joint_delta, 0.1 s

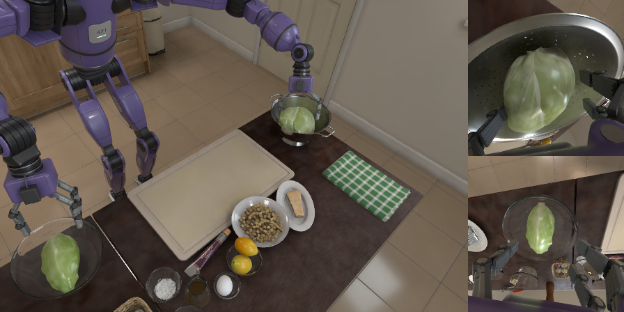R joints 102 90 -90 88 -89 61 -137, 649 -456 979, 26 -10 -96, 35 94 0, 108. L joints 72 75 -58 58 113 -52 -69, 717 460 879, 40 -29 -87, 80 57 19, 128. Torso joints 452. Camera 1232 -443 1714, -47 49 -74, 68 73 6

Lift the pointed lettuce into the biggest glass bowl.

L515510489518478491533500
